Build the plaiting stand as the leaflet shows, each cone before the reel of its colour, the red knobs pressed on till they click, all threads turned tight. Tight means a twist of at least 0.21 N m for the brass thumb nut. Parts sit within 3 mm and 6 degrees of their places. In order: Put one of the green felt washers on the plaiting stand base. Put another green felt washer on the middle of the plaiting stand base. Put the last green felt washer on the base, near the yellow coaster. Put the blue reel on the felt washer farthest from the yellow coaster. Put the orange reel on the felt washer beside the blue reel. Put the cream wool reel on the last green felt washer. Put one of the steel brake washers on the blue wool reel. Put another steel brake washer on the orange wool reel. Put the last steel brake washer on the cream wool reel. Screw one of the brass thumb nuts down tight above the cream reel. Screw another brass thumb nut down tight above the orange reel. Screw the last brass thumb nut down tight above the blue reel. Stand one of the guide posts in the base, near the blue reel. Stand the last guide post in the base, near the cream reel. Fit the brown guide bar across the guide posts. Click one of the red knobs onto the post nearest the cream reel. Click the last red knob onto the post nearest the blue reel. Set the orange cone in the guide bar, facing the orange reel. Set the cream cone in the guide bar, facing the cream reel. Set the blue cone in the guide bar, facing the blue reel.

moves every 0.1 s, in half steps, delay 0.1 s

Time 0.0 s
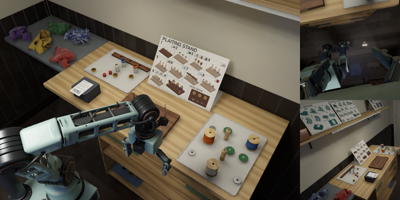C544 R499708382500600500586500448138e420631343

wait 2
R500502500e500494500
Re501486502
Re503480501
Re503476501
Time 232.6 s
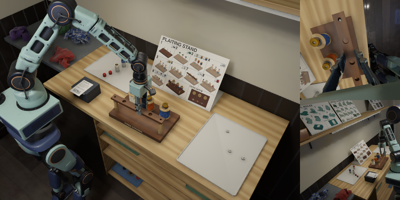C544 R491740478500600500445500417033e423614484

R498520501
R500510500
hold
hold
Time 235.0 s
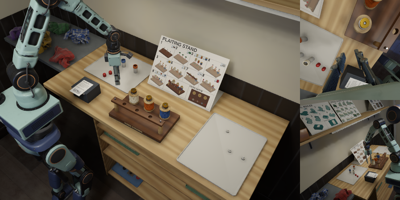C544 R455740537500600500511500401035e404606502

R437520607500464500500e495516545
R434520610502462499500e493520551
R435520608503462501500
R438522600501466502500
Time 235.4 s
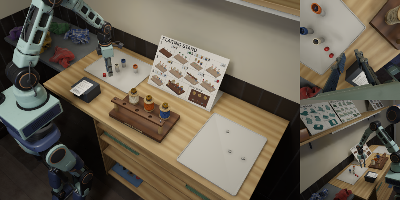C544 R441744561500600500538500408035e403610512

R444526593500468500500
R456532575502476499500
R469538550502484499500
R483538527503490501500
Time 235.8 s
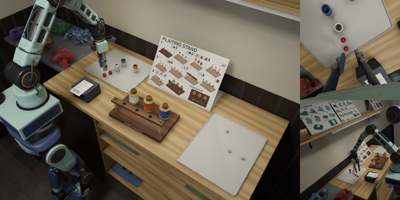C544 R429751579500600499557499418035e402616524

R496532510
R503516501
hold
hold
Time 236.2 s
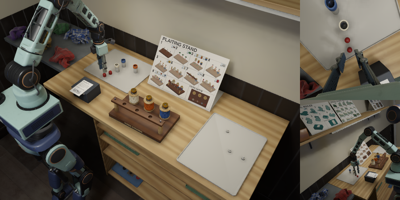C544 R428756581500600500559500419035e403621528

R501516502
R502532506
R502540504
R503542501
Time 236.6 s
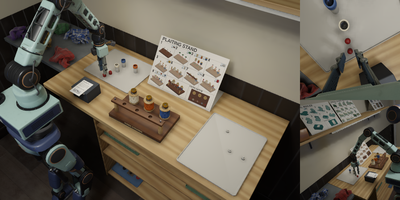C544 R429761582500600500559500419035e404623530

R502532499
R500522500
hold
hold
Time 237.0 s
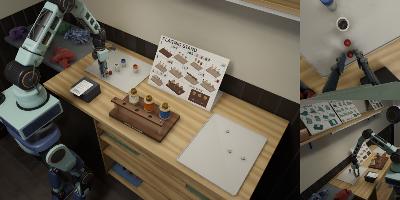C544 R429767582500600500559500419035e406627533

hold
R500500500
R500500500500500500477
hold
hold
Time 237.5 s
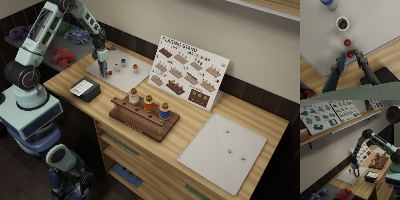C544 R429767582500600500559500419034e406627533

hold
hold
hold
R500498500
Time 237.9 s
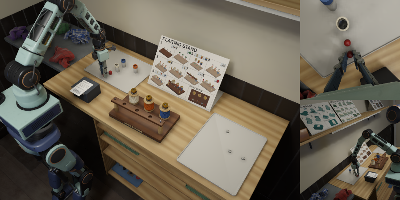C544 R429767582500600500559500419020e406627533

R501480497
R504460490500498500500
R512442462500494500500
R524436433500488500500
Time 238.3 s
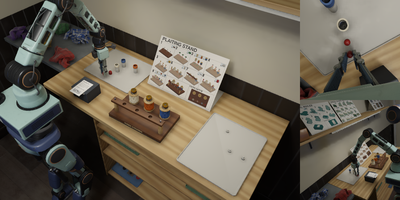C544 R429763581500600500560500420020e405624531

R532440406500482500500
R536450389498480501500
R539456386498480501500
R541456385498478501500
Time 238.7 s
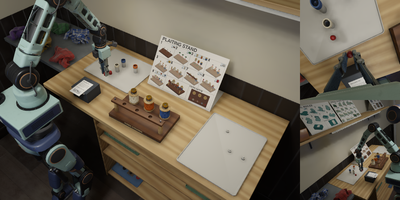C544 R435750562501600501569500427020e405612514

R542456383498478501500
R540456383498480501500
R540456383498480501500
R541456385498478501500
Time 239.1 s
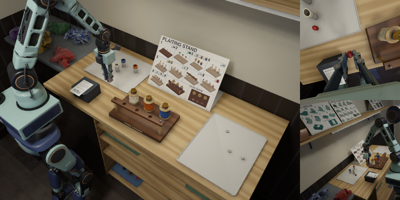C544 R444740537500600501579500439020e403603496

R537458393498480501500
R534462401498482501500
R528470417497484499500
R523478436497488499500
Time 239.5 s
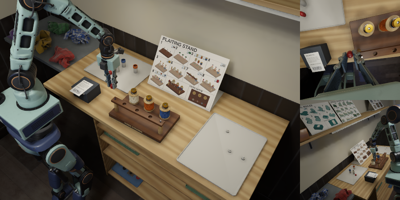C544 R452731513500600501588501452020e397599483

R515490459498492501500
R510500476498496501500
hold
hold
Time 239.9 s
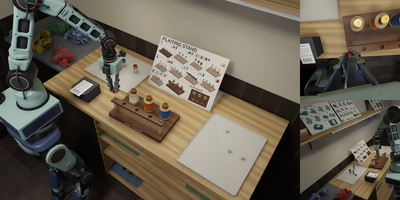C544 R456728503500600501591501458020e396598480

hold
R499514498
R499528498
R497538499
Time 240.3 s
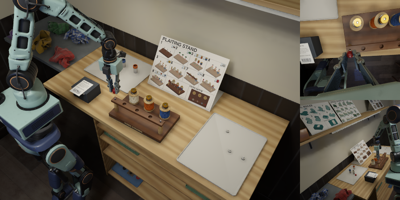C544 R456729502500600500591500458020e397598480

R497538499
R499530498
R499522498
R500518500
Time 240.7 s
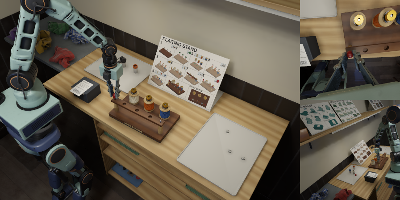C544 R456737502500600500591500458020e402601481

R500512500
R500506500
hold
hold
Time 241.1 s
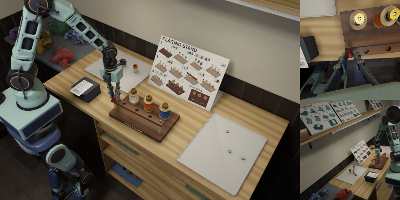C544 R456740502500600500591500458020e404602481

R500502500
R500504500
R500508500
R500510500
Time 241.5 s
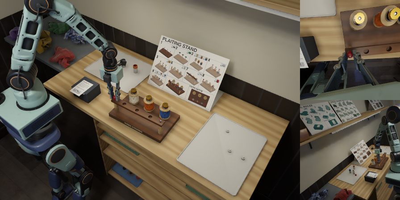C544 R456740502500600500591500458020e405602481

R500514500
R500518500
R503500501
R500500500
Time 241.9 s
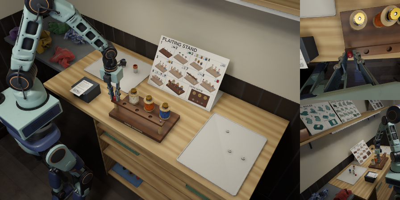C544 R456741502500600500591500458020e405602481

hold
hold
hold
hold
R500500500500500500512
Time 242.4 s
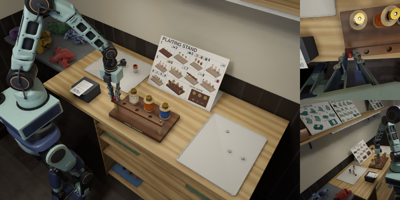C544 R456741502500600500591500458020e405602481

hold
hold
R500500500
hold
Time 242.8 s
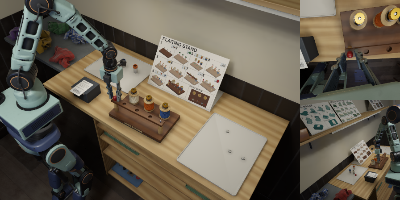C544 R456741502500600500591500458033e405602481

R499484503
R498464505
R494456526
R487462557
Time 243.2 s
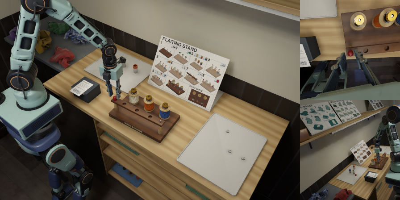C544 R455735504500600500591500458033e400600481

R482486592
R477514614500498500503
R472530625
R473534626
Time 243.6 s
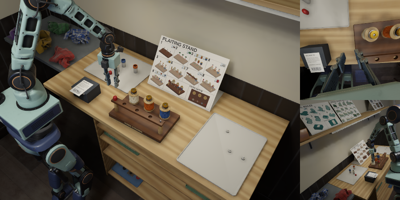C544 R451735524500600500591500458036e400601487

R472534625
R471534627
R473532626
R473534626
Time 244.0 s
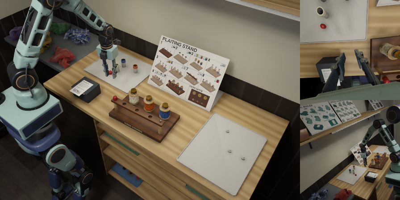C544 R445742551500600499591500458036e406607502

R474534624
R475532617
R480532602502498499500
R483532579
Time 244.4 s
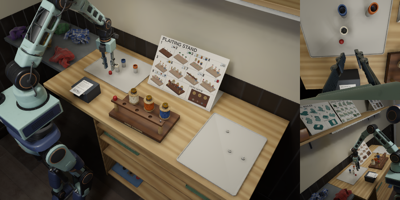C544 R439750580500600499591499459036e409620523

R491532550
R497530523
R500520506
R501508502
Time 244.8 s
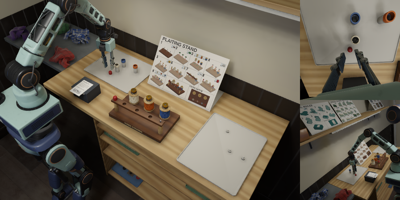C544 R437756587500600499591500459036e409625529

hold
hold
R502514499
R503530501
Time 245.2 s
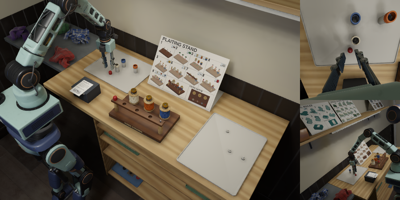C544 R437757587500600500591500459036e410626529

R503542501
R501540502
R500532500
R500522500
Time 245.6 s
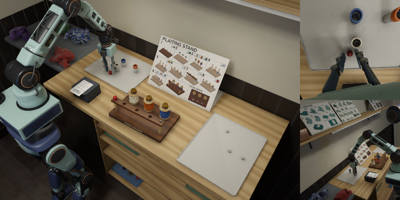C544 R438765587500600500591500459036e412631532

hold
hold
R500500500
hold
R500500500501500502477
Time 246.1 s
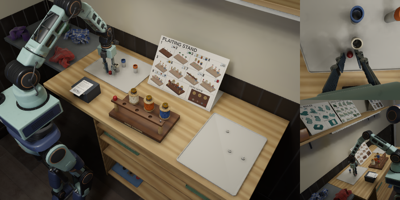C544 R438767587500600500591500459036e412632533

R500500500
hold
hold
hold
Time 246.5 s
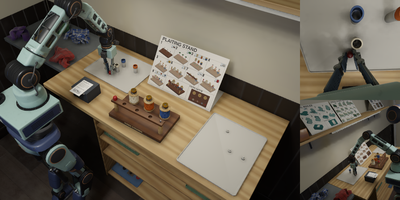C544 R438767587500600500591500459021e413632533

hold
R500496500
R500480500
R500456500
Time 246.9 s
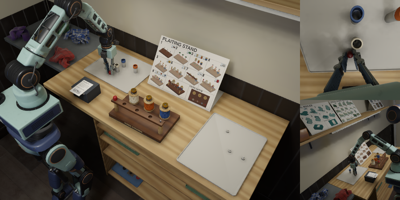C544 R438767587500600500591500459021e413632533

R501424497
R506404489
R523408462
R542422435498502501500
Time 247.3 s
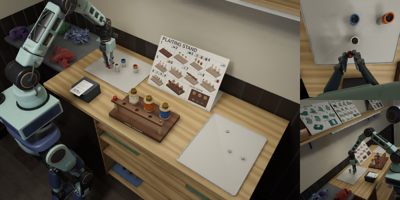C544 R439749585500600501591500459021e409620523

R557450409
R565474397
R568486389
R570488388
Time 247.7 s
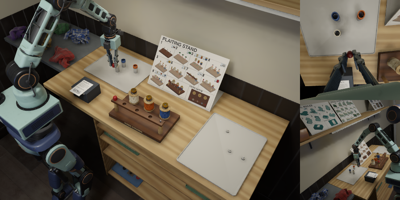C544 R451740565500600501591500458021e411613509

R570486388e521486437
R567486391
R568488389
R568488389
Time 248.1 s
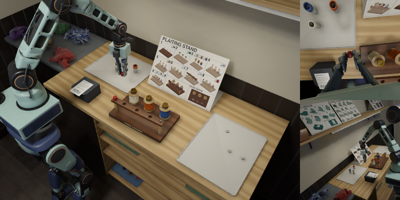C544 R466737541500600500591501458021e415610496

R569486391
R569486391
R570486388
R568488389
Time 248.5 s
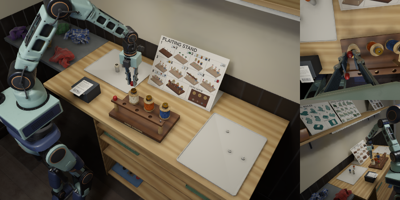C544 R479734520500600500591500458021e418610488

R569486391
R567486391
R570486388499502498500
R568488393
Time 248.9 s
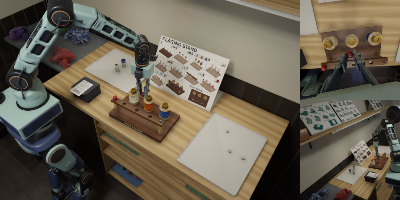C544 R496731493499600500591501458021e425615475

R564488399
R560490405
R549492421
R538494441
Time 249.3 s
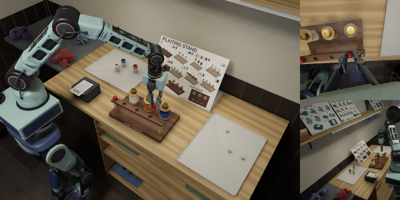C544 R508728473500600501591501458021e430620468

R525500461
R513506479
R505504491
hold
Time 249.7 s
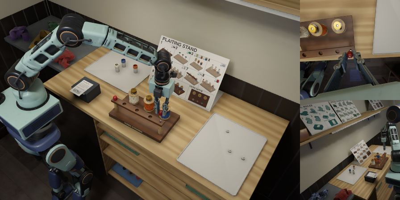C544 R514728464500600500591500458021e433624464

R500500500
hold
R501504502
R500514500
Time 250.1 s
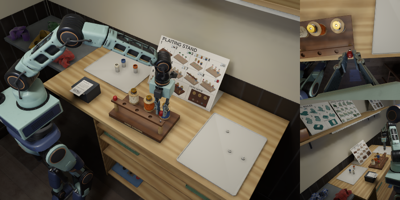C544 R514728463500600500591500458021e433624464

R499528498
R497536497
R497538497
R497532499
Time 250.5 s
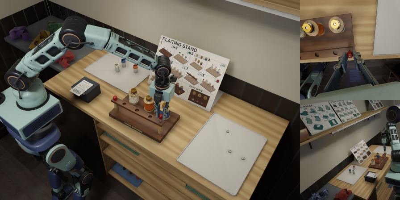C544 R514734463500600500591500458021e434626464

R500526500
R500516500
R500512500
R500506500
